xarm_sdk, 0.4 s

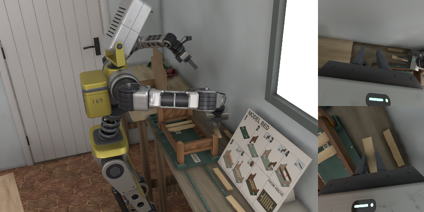R 511 -34 70, 11 37 -92, 96 -27 1, 25. L 502 229 316, 64 -5 -77, -9 -100 0, 33. Base. Camera -134 -1393 933, 22 87 -44, 96 -28 -6
right.set_servo_cartesian([511.3, -33.6, 70.1, 179.7, -22.8, 74.7])
right.set_gripper_position(191)
left.set_servo_cartesian([501.7, 229.0, 315.7, -179.9, -39.9, -5.1])
left.set_gripper_position(253)
base.move(0.0, 0.0, 0.0)

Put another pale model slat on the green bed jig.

right.set_servo_cartesian([475.2, -17.1, 122.5, 179.7, -21.0, 49.8])
right.set_gripper_position(1)
left.set_servo_cartesian([501.4, 229.0, 315.7, -179.9, -40.0, -5.1])
base.move(-0.2, 0.0, 0.0)
